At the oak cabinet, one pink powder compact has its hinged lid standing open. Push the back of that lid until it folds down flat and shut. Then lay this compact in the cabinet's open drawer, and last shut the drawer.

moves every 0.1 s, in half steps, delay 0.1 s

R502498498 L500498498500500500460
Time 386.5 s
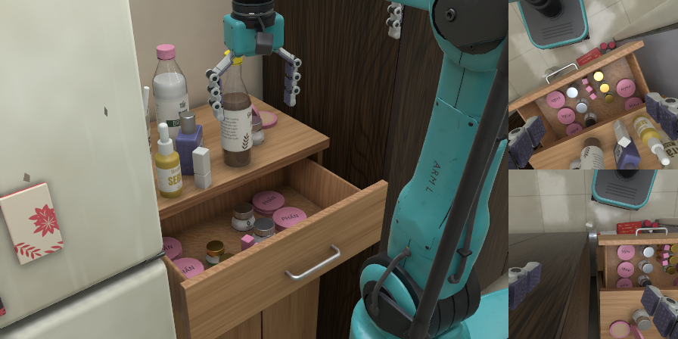C532 R577581508500600500408500461116e623526412 L496596456500600500408500461116e549527363

R513498499 L504500509502498500460
R530498502 L511504525503496503460
R562496507 L521510556505492505500
R593496514 L533518587509488508460
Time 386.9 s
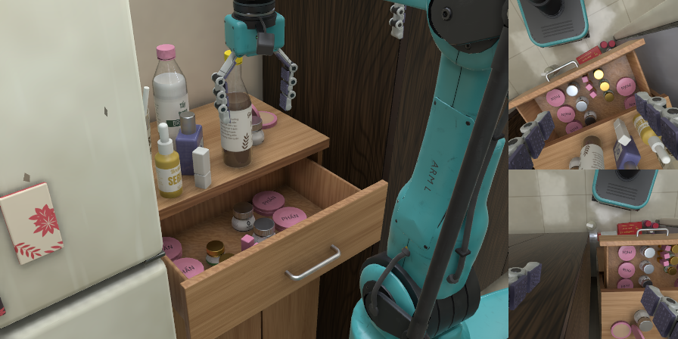C532 R581581509500600500408500461116e624526411 L497597460499600501409499459077e548526365

R617496517 L541524613510484508460
R627498519 L546528628512482511460
R618498515 L547530633514480511460
R596498512 L547530635514480511460
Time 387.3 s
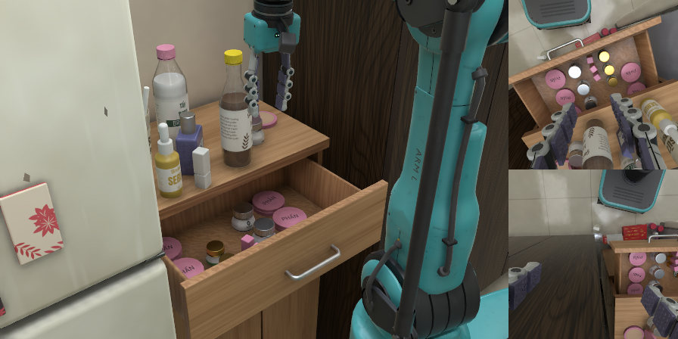C532 R599581512499600500408499461116e626526408 L503602479493600506413497451028e543526375

R564498505 L547532635516480510472
R535496501 L545532634516480510500
R515496499 L539534635516478512500
L530534637516476512500
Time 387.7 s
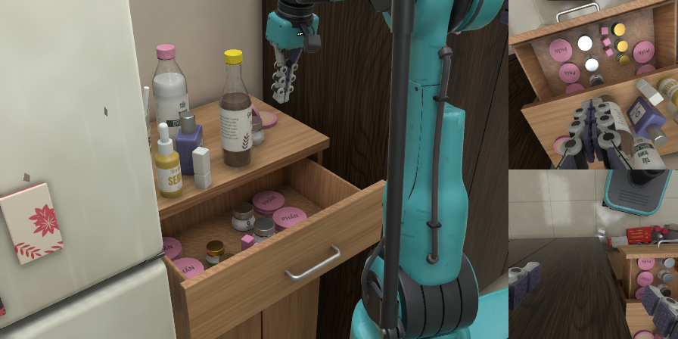C532 R607581513500600500408500461116e626526408 L510608501486598512420496441000e541528390

L516538638517474514500
L498542636519472514500
L471546627521470517500
L443550615523470517500
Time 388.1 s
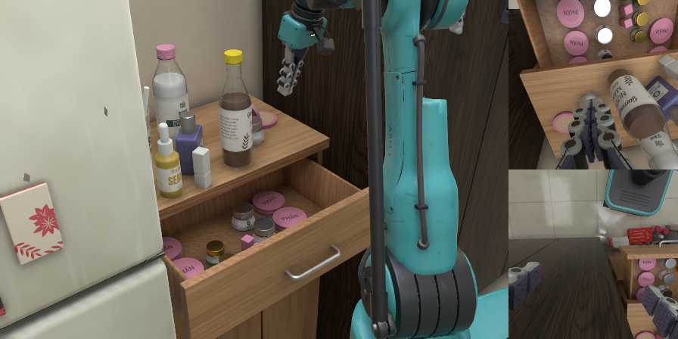C532 R608581513500600500408500461116e626526408 L511615524475595518430495429000e540534407

L416550597523470517500
L398546576521470517500
L397540554519474514500
L409530534516480512500
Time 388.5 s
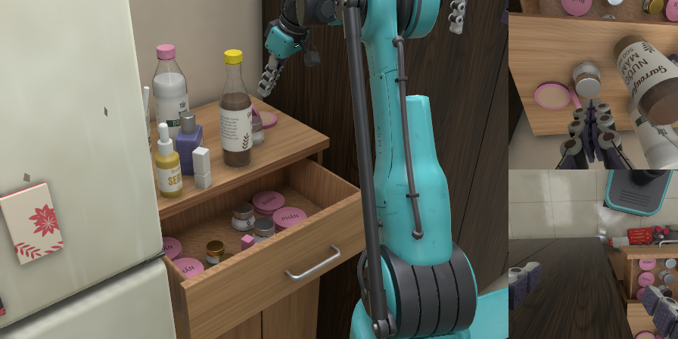C532 R608581513500600500408500461116e626526408 L497623538464590523443498418000e537542420

L435518517510486508500
hold
hold
hold
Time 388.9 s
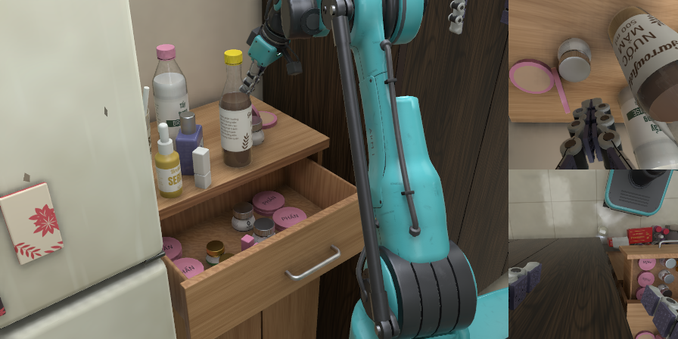C532 R607581513500600500408500461116e626526408 L490626540459588525448500415000e535544423

R500498498 L497496497
hold
hold
hold
R501494496 L499494496
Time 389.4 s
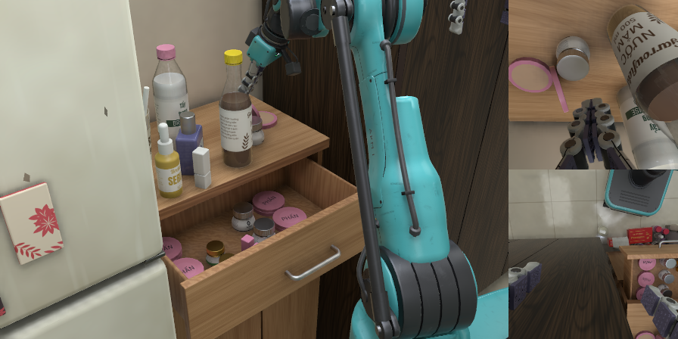C532 R608582513500600500408500461116e626526408 L489625540459588525448500414000e535544423

R499494494
hold
hold
hold
R500496498 L500496498
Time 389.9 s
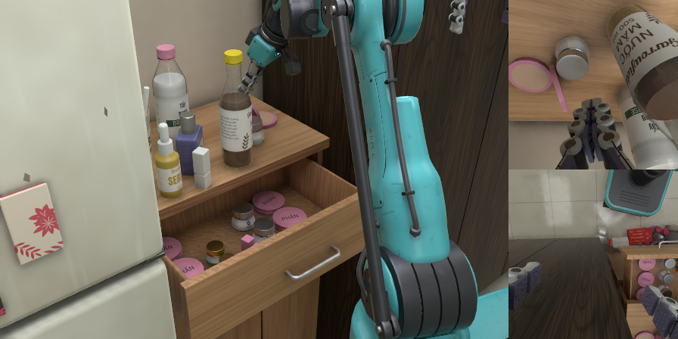C532 R608581513500600500408500461116e626526407 L489625540459588525448500415000e535544422

hold
L498498498
L495508503
L488524510
L479548522
L471566529
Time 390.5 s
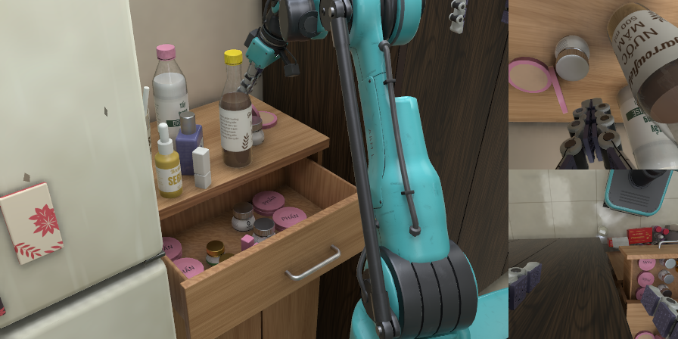C532 R608581513500600500408500461116e626526407 L488627541459588525448500415000e534544423

L471566529
L480552526
L506518538
L533488554
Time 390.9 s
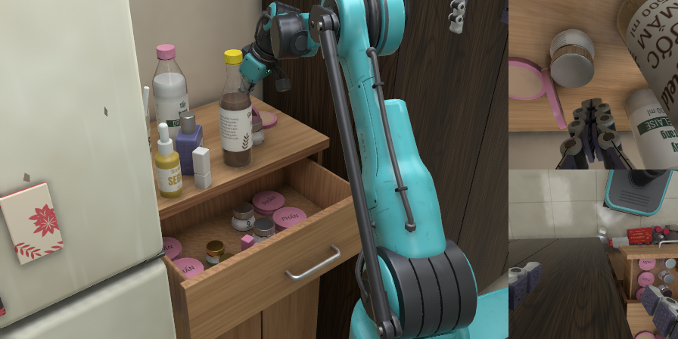C532 R607581513500600500408500461116e626526407 L484638547459588525448500414000e532552431

L556476573
L568482584
L566498584
L557514578
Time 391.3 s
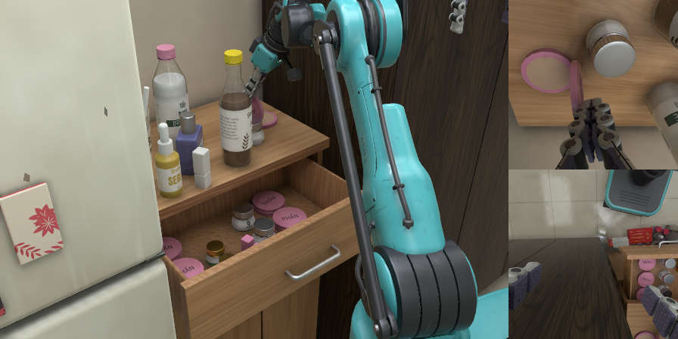C532 R608581513500600500408500461116e626526407 L494636560459588524448500414000e535560440

L551528570
L546538563
L540548553
L534556544
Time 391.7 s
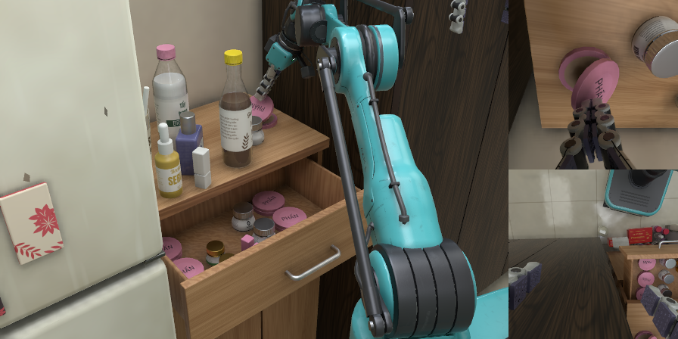C532 R608581513500600500408500461116e626526407 L501641571459588524448499414000e537574449

L523556527
L512550513
L503544503
L500538498
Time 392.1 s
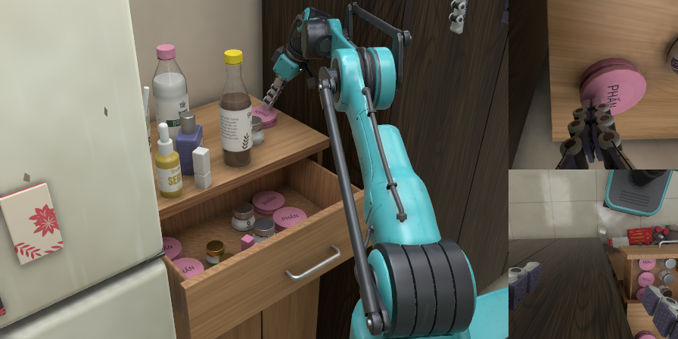C532 R608581513500600500408500461116e626526407 L504650575459588525448500414000e538582452

L498532498
hold
L495500503500500500500
hold
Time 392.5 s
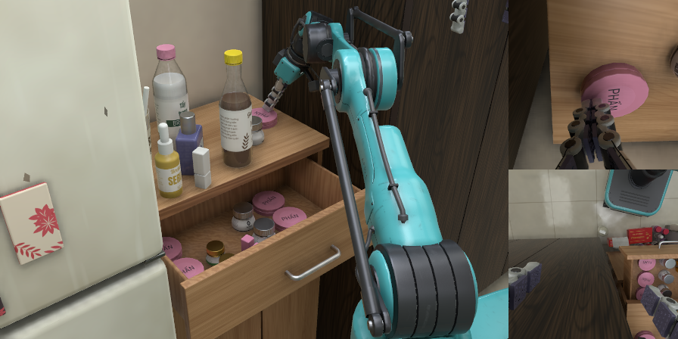C532 R608581513500600500408500461116e626526408 L505650574459587525448500415000e539582452

hold
hold
hold
L497498497
L497496497
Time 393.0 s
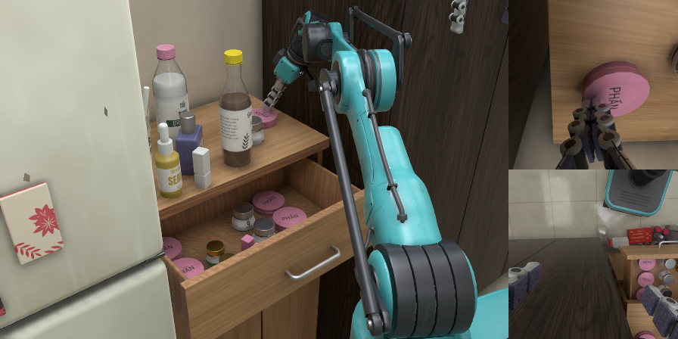C532 R608581513500600500408500461116e626526408 L505650575458587525448500415000e539582453

L497494495
L497484495
R499496496 L497474495500502500540
L493474492495512495540
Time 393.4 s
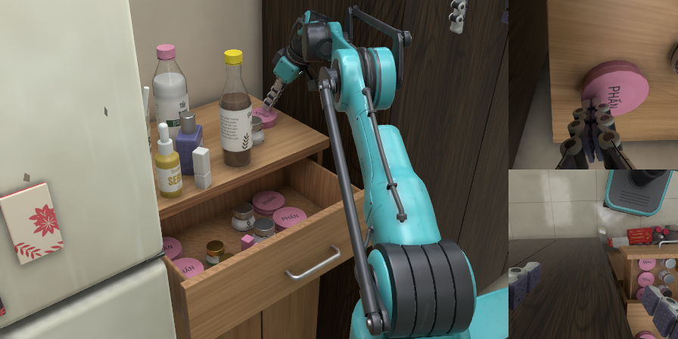C532 R608581513500600500408500461116e626526407 L504649575458587525448500415000e539581452

L488482487490522490540
L483490482487530485540
L482494480485534483540
L484494480486536481540
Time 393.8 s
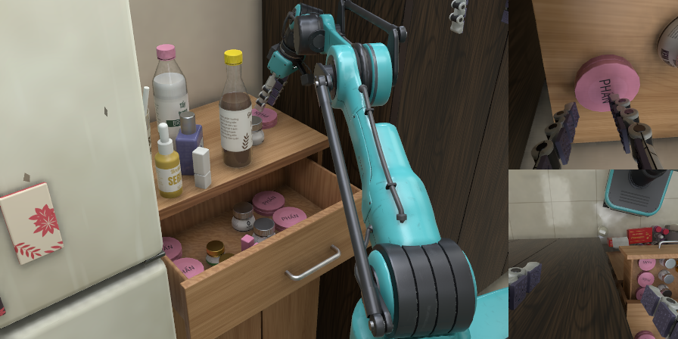C532 R608581513500600500408500461116e626526407 L502647573468591525437499423056e535578451

L484496480484536480540
L484496480483536482526
L481496482485534483500
L487496485490524488500
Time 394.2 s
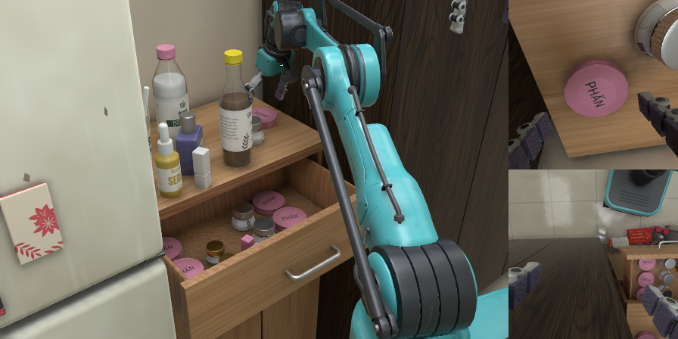C532 R608581513500600500408500461116e626526407 L500647570482596521422499437105e530580451

L492496490
hold
hold
hold
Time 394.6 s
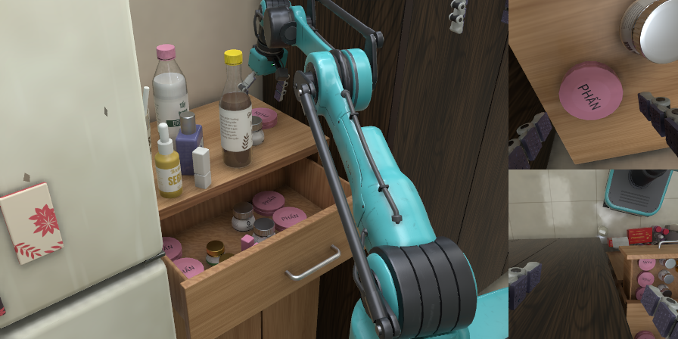C532 R608581513500600500408500461116e626526407 L499647569486597520419500442105e529582451

hold
L500506498
L500516498
L500530498
L500536498
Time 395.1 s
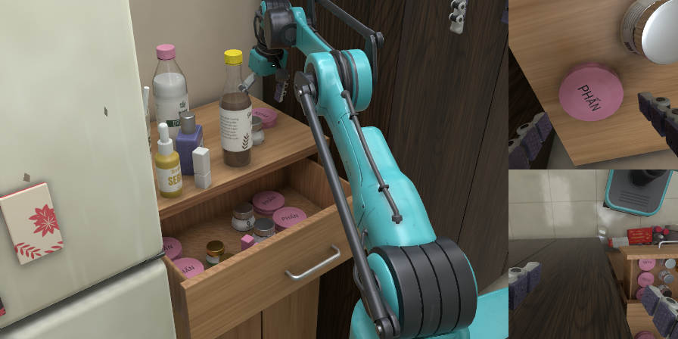C532 R608581513500600500408500461116e626526407 L499649570486597520419500441105e529582451

L500536498
L500530498
L500520498
hold
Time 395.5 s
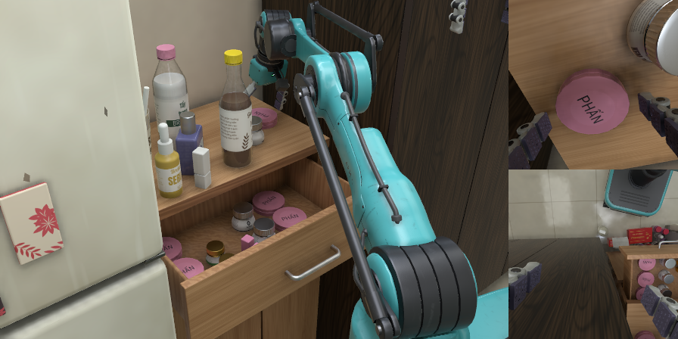C532 R608581513500600500408500461116e626526407 L499655570486597520419500441105e529583452

hold
L498496498498500500475
L498496498
hold
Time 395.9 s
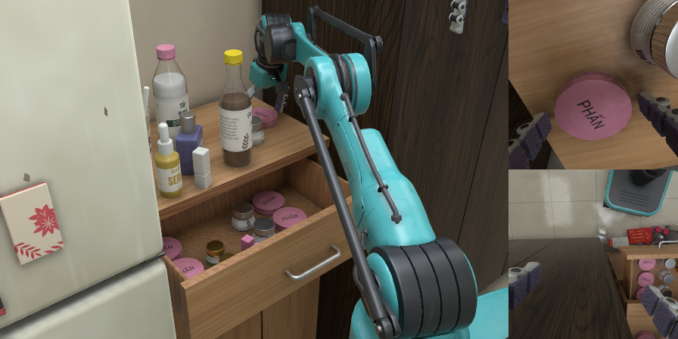C532 R608581513500600500408500461116e626526407 L499656570486597520419500441096e528585452

hold
hold
hold
L503480495
L506458489500496500500
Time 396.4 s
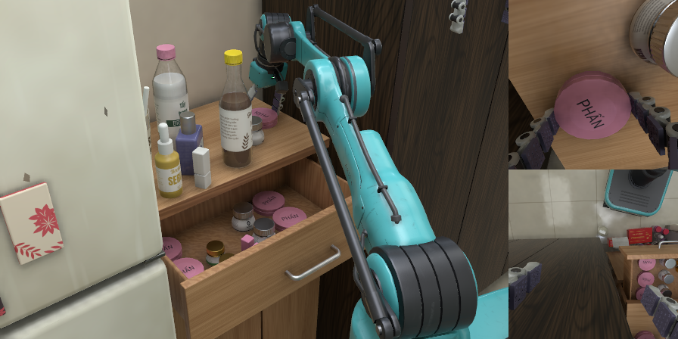C532 R608581513500600500408500461116e626526407 L499655570486597519419500441085e528585452

L514426481502492500500
L519404467502486500500
L524400444500476500500
L525414421500466500500
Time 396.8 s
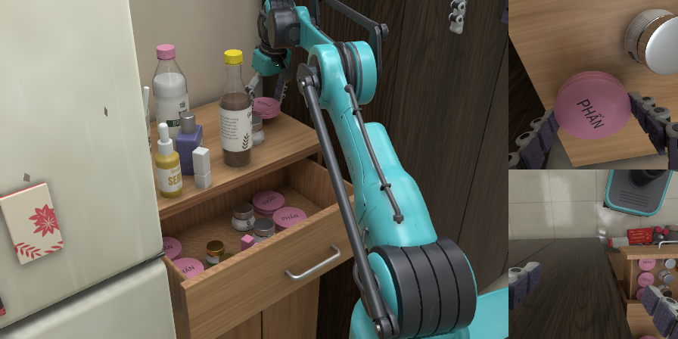C532 R608581513500600500408500461116e626526407 L502643566485597519423500436085e530574448

L524440405500456500500
L522462394500452500500
L521478390498450500500
L522486388498448500500
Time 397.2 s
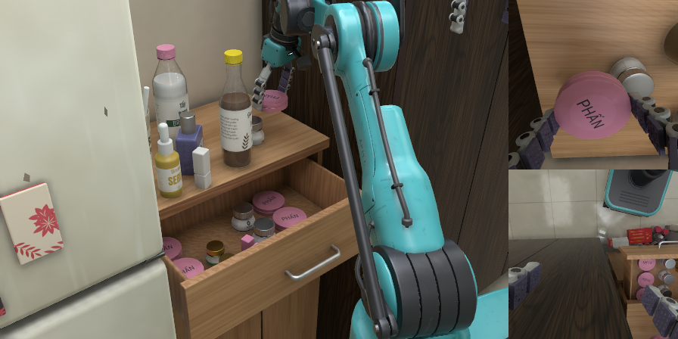C532 R608581513500600500408500461116e626526407 L506635550481597515441501419085e534556436

L519490390498448500500
L519490390498448500500
L519492390498448500500
L519492390498448500500
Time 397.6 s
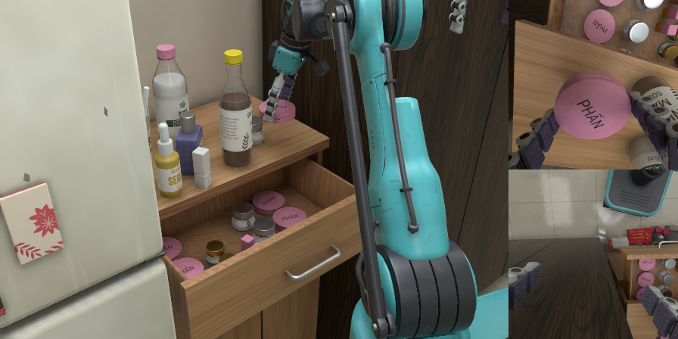C532 R608581513500600500408500461116e626526407 L509634533477597509467501406085e537545425

L519492390498448500500
L517492391498448500500
L512496394498448500500
L505500399500448500500
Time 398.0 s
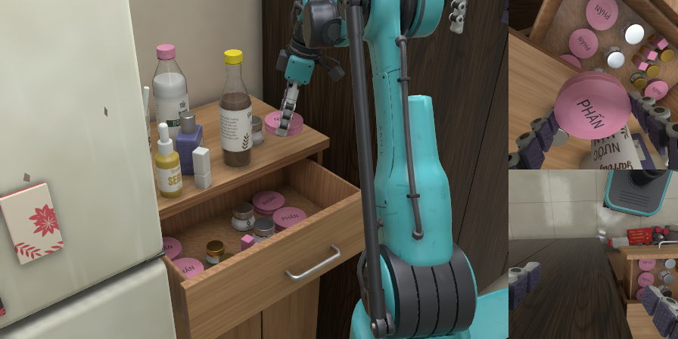C532 R608581513500600500408500461116e626526407 L512633516476597502495501400085e539538415

L498506403500448500500
L491510408498448500500
L484516413498448500500
L476520419498448500500
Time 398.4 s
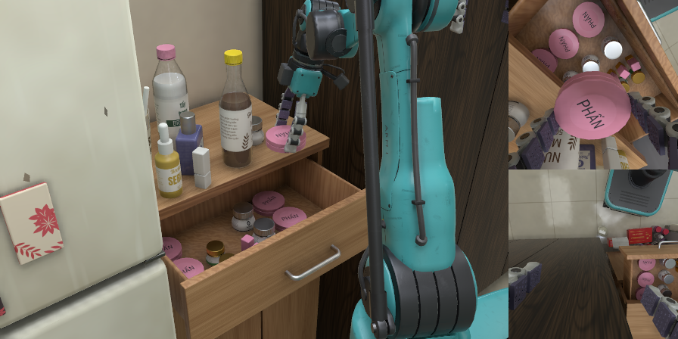C532 R608581513500600500408500461116e626526408 L511635501476597495524501403085e539534407

L467526424500448500500
L458530428500448500500
L451536432500448500500
L442540437500448500500
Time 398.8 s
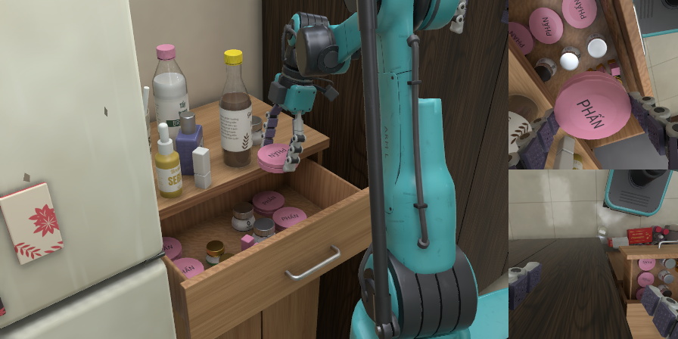C532 R608581513500600500408500461116e626526408 L505640489479597489551501414085e537533405

L435546441500448500500
L430548446500448500500
L425552447498450500500
L425554449498450500500
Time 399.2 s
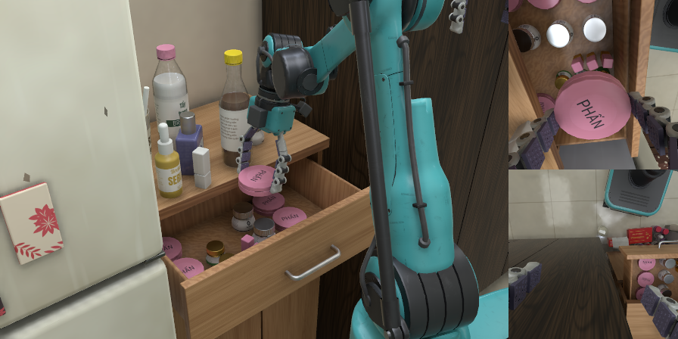C532 R608581513500600500408500461116e626526407 L494649480484597483573500432085e532535407

L423554451500450500500
L423556451500448500500
L423560447500448502500
L426566445500448502500
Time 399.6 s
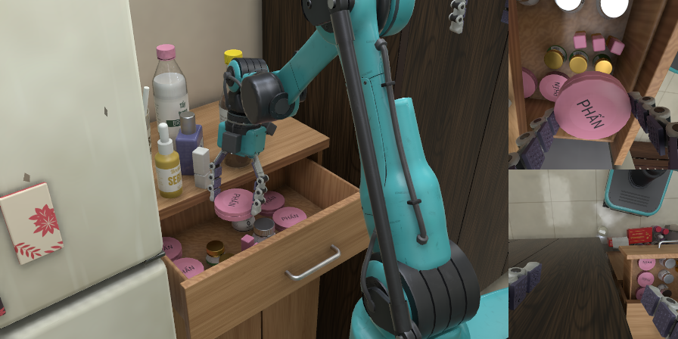C532 R608581513500600500408500461116e626526407 L481658473490597479590500456085e525538411

L433578441500452502500
L443586439500458500500
L458582446500468500500
L474566458500478500500
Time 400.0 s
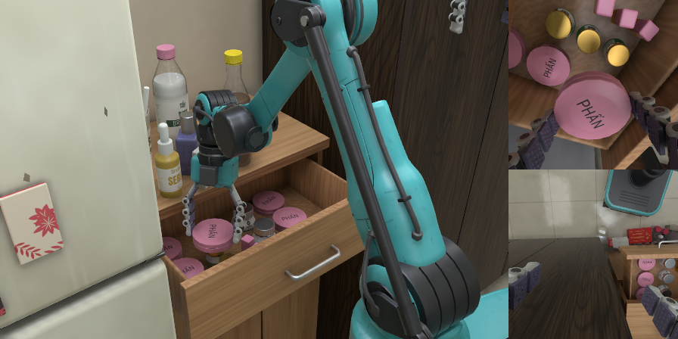C532 R607581513500600500408500461116e626526407 L472672463495597477598500479085e515544415

L487540473500486500500
hold
hold
hold
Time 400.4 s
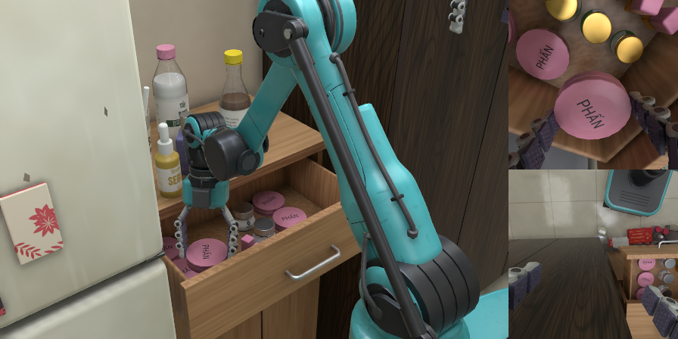C532 R607581513500600500408500461116e626526407 L470677460496597476599500485085e512547417

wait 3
L502496500
hold
hold
L503510497
L501526494
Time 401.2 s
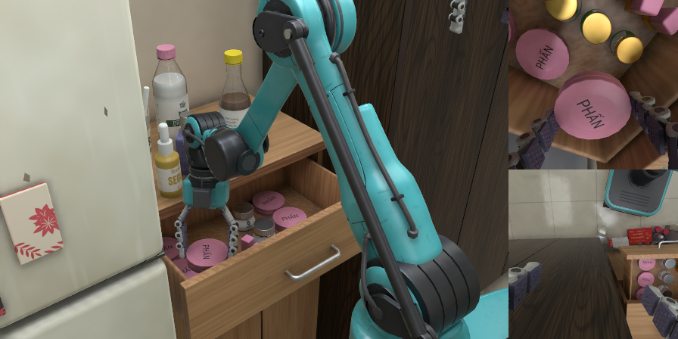C532 R607581513500600500408500461116e626526407 L470677460496597476599500485085e512547417

L500554490
L497576487
L497588485
L497588487
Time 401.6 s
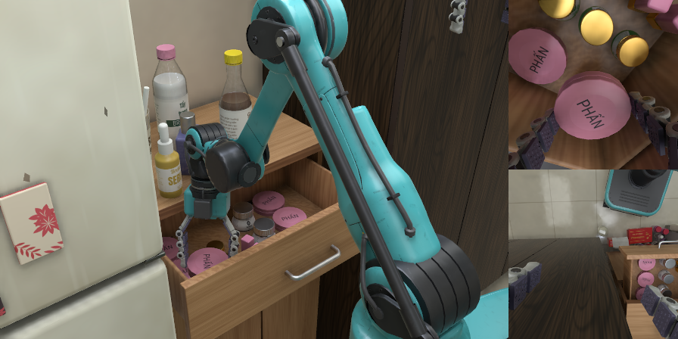C532 R607581513500600500408500461116e626526407 L470687459496597476599500485085e508553423

L500580490
L501568494
L501552496
L500536498
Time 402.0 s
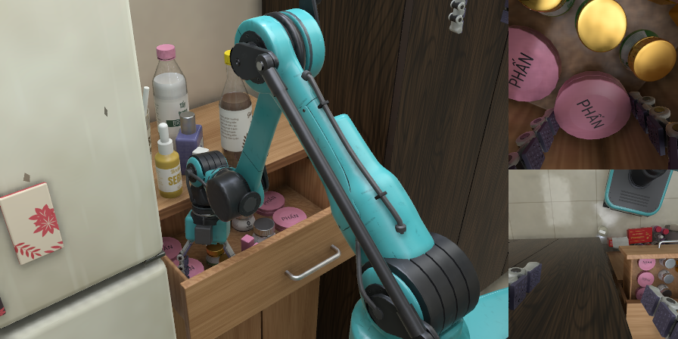C532 R607581513500600500408500461116e626526407 L470700458496597476599500485085e503562429

hold
hold
hold
hold
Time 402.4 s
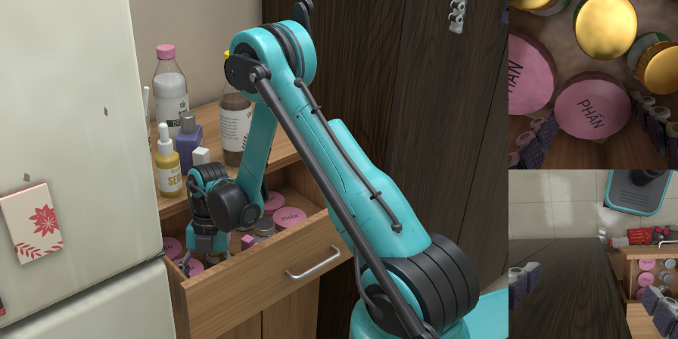C532 R607581513500600500408500461116e626526407 L469704458496597476599500485085e502564430

L500498500500500500510
L500498500500500500507
hold
hold
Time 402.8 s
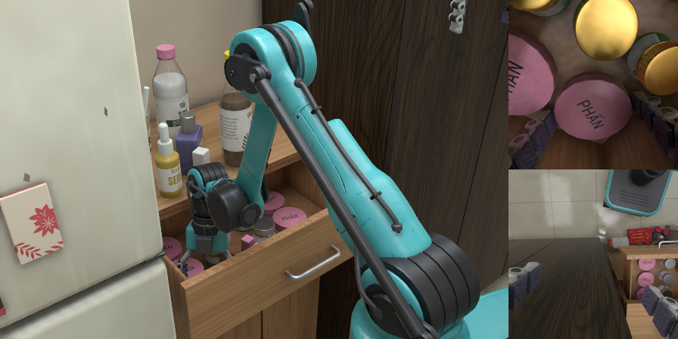C532 R607581513500600500408500461116e626526407 L469704458496597476599500485093e502564430

L500488498
L500470498
L500442500
L501408504
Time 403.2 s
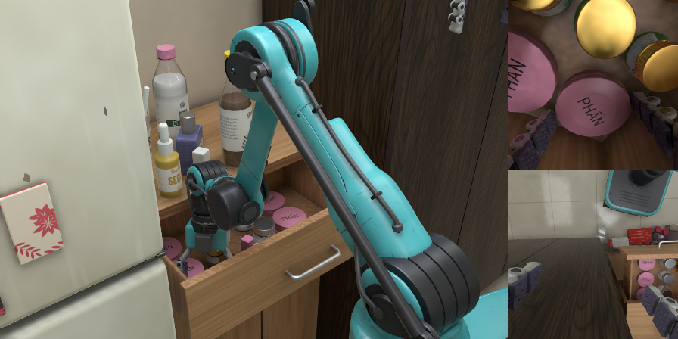C532 R607581513500600500408500461116e626526407 L469700458496597476599500485092e503562428

L504382509500500500460
L507366516500502500460
L508358518502502500460
L508354518504504501460
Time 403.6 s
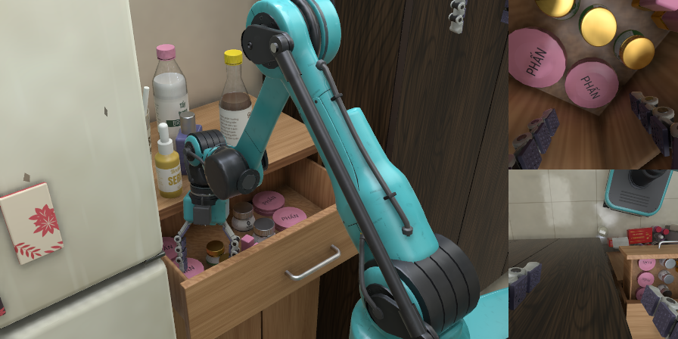C532 R607581513500600500408500461116e626526407 L470684460497597476599500485081e509552422

L516356512506504501460
L530362504508506500460
L559386492510508500460
L592422479513510499476
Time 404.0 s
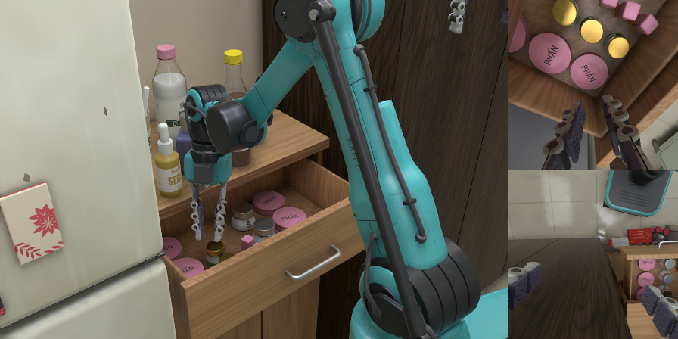C532 R607581513500600500408500461116e626526408 L474659462496598480598500482002e521537406

L620454466515510499500
L633476459515510499500
L638486456513510499500
L640490456513510499500
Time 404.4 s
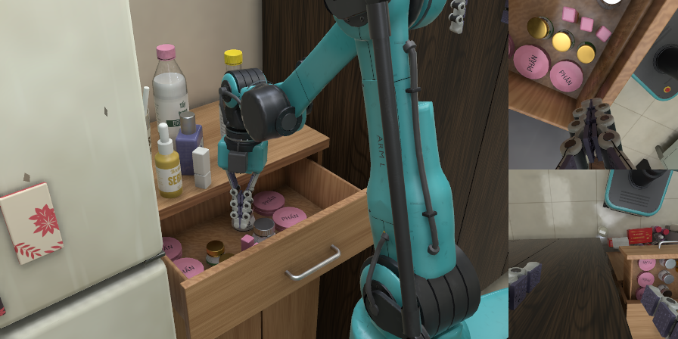C532 R608581513500600500408500461116e626526408 L493653456495599488597502476000e533529392

L636504466513510497500
L627530482515512497500
L607560504515512495500
L582588530517512495500
